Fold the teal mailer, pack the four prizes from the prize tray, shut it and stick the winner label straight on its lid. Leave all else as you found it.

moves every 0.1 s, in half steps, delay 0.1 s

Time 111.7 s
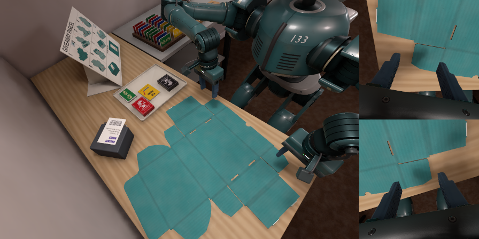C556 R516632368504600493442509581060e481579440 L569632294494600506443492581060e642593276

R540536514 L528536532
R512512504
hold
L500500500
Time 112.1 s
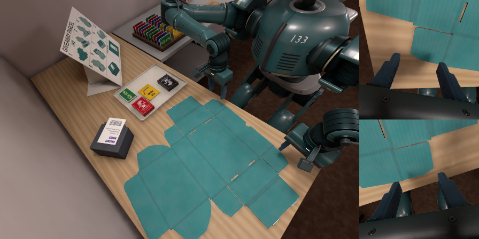C556 R523638371505600493443509581060e481581439 L574638299495600507442492581060e648595278

R498504500 L500504500
R486526494500498500500 L490522498
R476550490 L478540496500498500500
R474560488 L476548496
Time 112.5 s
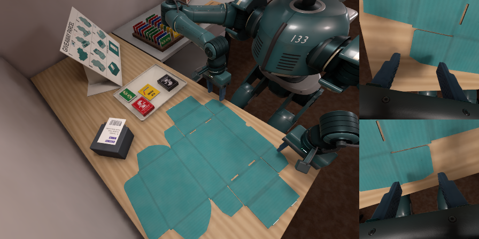C556 R521643370505600493442509581060e480585439 L571643299495600507442492581060e646596278

R478554490e498524496 L480544498
R488542494e500514494 L488536498
R498528496 L496526502
R502514498 L500514502
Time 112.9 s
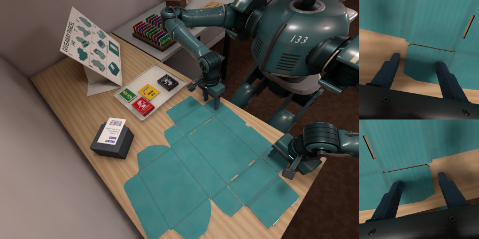C556 R518652369505600493442509581060e480588438 L569650298495600507442492581060e644598277

hold
L500506502
hold
R502508498 L498506502
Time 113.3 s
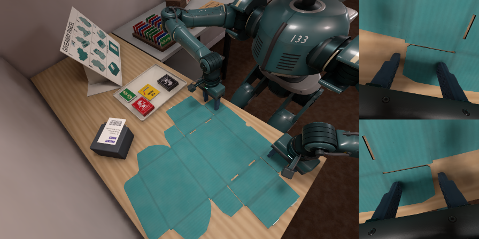C556 R518652369504600494442508581060e480589437 L569651299495600506442492581060e643598277

R510506490 L492504510
R516502484 L486502516
R514500484 L488502514
R506498492 L494500508
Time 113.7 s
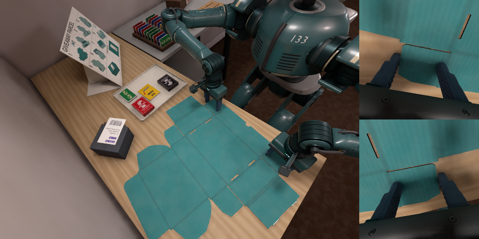C556 R519652367504600495442507581061e480588434 L567651300496600505441493581062e641598276

R506484494 L494484508
R508466492 L492468510
R510458488 L490460514
R510464486 L490466514
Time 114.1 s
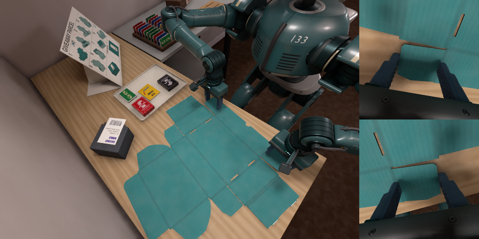C556 R520648367504600494442507581061e480587435 L567646301496600505441493581062e640598276

R500488500 L500488502
R490512514 L510512486
R490532514 L512534484
R496540506 L506542494
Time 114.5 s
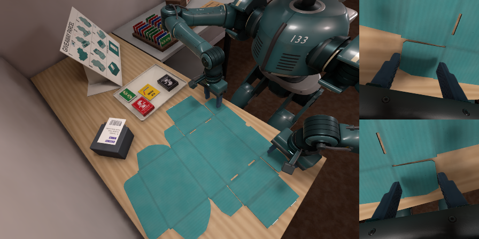C556 R519648368505600493442509581060e480587437 L568647299495600507442492581060e642598276

R504528494 L496528506
R510506486 L490504514
R510480486 L490480516
R512460484 L488460518
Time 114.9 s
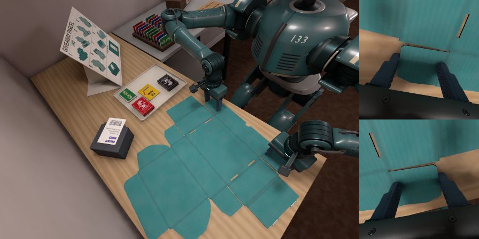C556 R520651367505600494442508581062e480589435 L567650300496600506441493581062e641599276

R518450476 L482452526
R524450468e510468468 L476452534e470480496
R530458460 L470458542
R530466456 L470466542
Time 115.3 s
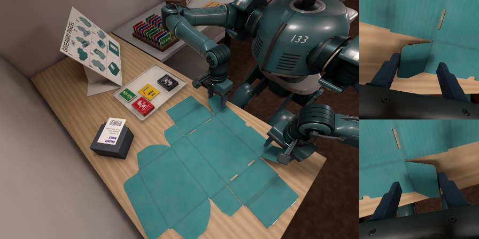C556 R523641362504600494442507581060e482583430 L563639305496600506442493581060e636595275

R532476454 L468478546
R534490454 L466490548502500502500
R534506452 L466504548
R530520454498500500490 L468518546502500502490
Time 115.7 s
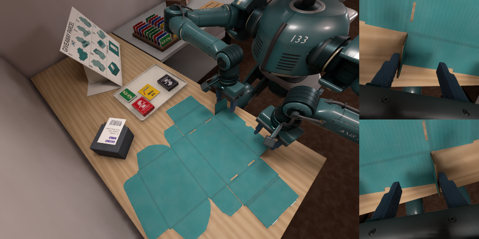C556 R531637352505600493442508581060e485580419 L556635316495600506442492581060e624593274

R524532462 L474534538
R520542472 L480544530
R512550484 L488550518
R506548492 L496548508500500500500
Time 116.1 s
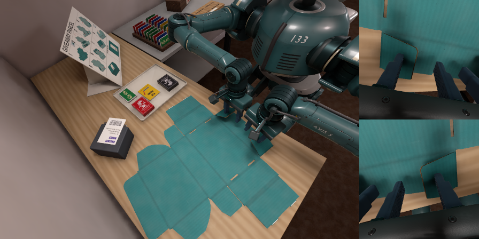C556 R536646344505600493442509581050e489585408 L551645323495600507442491581050e613597275

R502530498 L500528502
R498504500 L500506498e504494498
R494472508 L506472492
R488446518e494466524 L512446482
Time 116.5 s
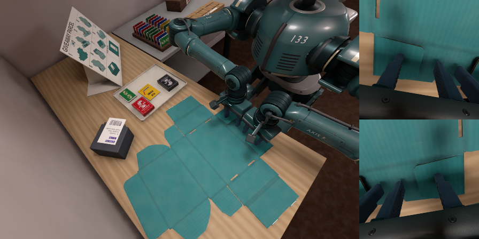C556 R536647345505600493442509581050e489586409 L551646323495600507442491581050e614596275

R478442532 L522442466
R468446544 L530446454
R468436546 L532434454
R474426540 L528426460
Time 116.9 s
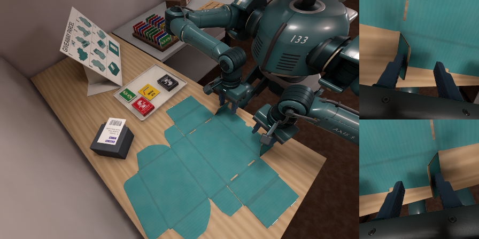C556 R530634353505600492442509581050e485579420 L557632314494600507442491581050e624592274

R484450524502500500500 L516452476
hold
L500500500
hold
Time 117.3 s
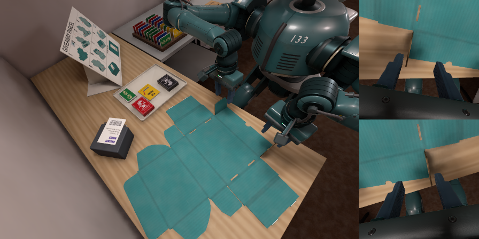C556 R527627356505600493442509581050e485576423 L559626311494600507442491581050e627590274

L500500500
hold
R476502512500500500503 L502504472500500500503
R432506530 L506508424
R402510544500500500507 L508510394500500500506
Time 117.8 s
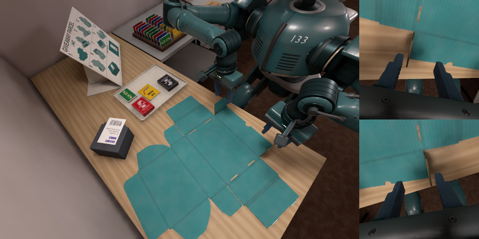C556 R523628358505600493442509581050e483578429 L560626307494600507442491581053e630591275

R392512548e484520586 L509512384
R396516544500500500509e492516574 L509516386
R396522542 L507526386498500498500
R410538532 L500540402498500498503e504508500
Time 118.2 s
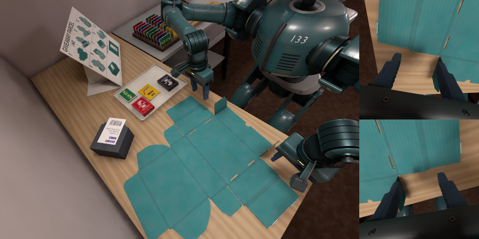C556 R503630366505600493442509581059e481581443 L561629285494600508442490581057e636593275

R432556516 L492556430e500508500
R450568504 L488570450
R460574498 L484576464
R472564496 L486566478
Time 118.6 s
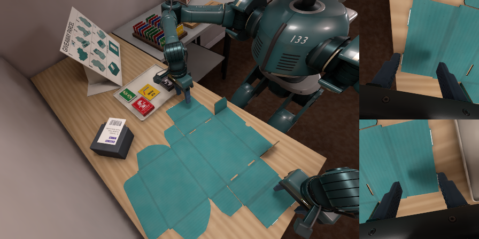C556 R486642371505600493442509581059e480588449 L561641268495600508442491581060e636596275

R490548496500500500500 L492548492
R500526496 L498526500
R502510498 L500512502
hold
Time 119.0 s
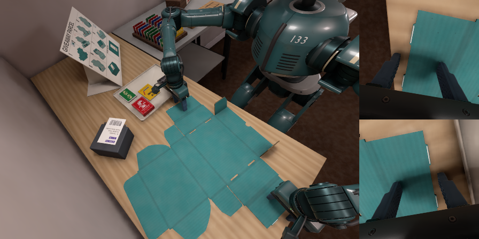C556 R483652370505600493442509581059e479593449 L559650265495600506442492581060e634599275

hold
R504504494 L496508508
R508502490 L492506514
R512502486 L488504520
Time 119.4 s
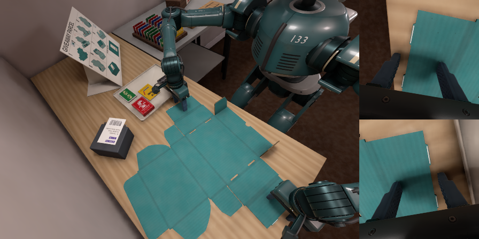C556 R483652370505600494442508581059e479593448 L558651265495600505442493581061e634599275

R512500486 L486502522
R508500490 L490502516
R504498494 L494500508
R504484494 L494484510
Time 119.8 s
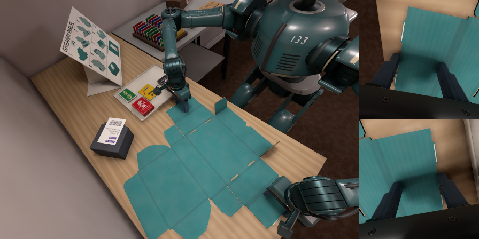C556 R485652368505600494442508581060e479593446 L557651267496600506442493581061e633599275

R506466492 L492466512
R510456488 L490458514
R512460486 L490462514
R502488500 L498486500
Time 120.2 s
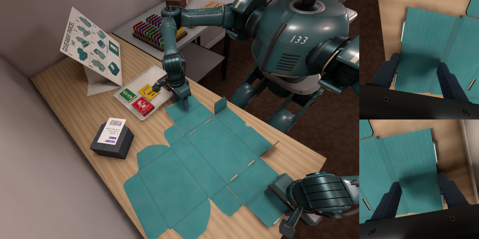C556 R485646367504600494442507581060e479590445 L556644268496600506442493581061e632597275

R490514514 L510514486
R490534514e500508518 L510536488
R496540506 L504542496
R504526494 L496526506e502500500
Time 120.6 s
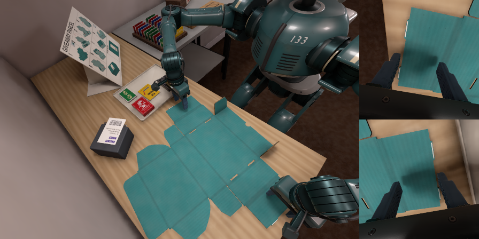C556 R484649369505600493442509581059e479591448 L557647267495600507442491581060e633599275

R510506486 L490504512
R510480486 L488478514
R512460484 L488462518
R514450482 L488450520
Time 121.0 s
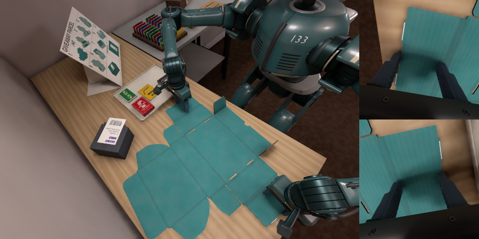C556 R485650367505600493442509581059e479591446 L556648269495600507442491581060e632598275

R518448476 L482448526
R522454466 L476454532
R524460464 L474460534
R510456478 L482456518
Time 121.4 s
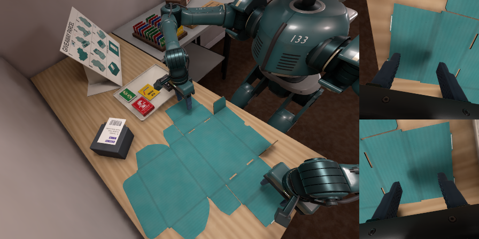C556 R489639361505600493442509581059e480587440 L552638274495600507442491581060e628595274

R490454488 L484452496
R468470470 L462470478
R450490446 L432492470e430488504
R440506432 L416508468e418488510
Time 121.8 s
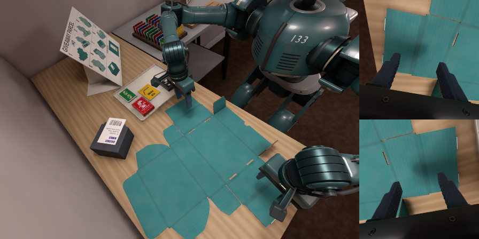C556 R486630354505600493442509581059e482583431 L544629273495600507442491581060e616592274

R440514432 L414516468
R448534438 L422534472
R458548448 L438548478
R474536468 L464536486
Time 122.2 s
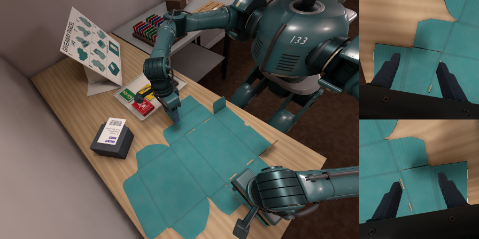C556 R475634341506600493442509581059e485586419 L528632267495600508442491581060e603592277

hold
hold
R500502502 L500500500
R500504506 L506502498
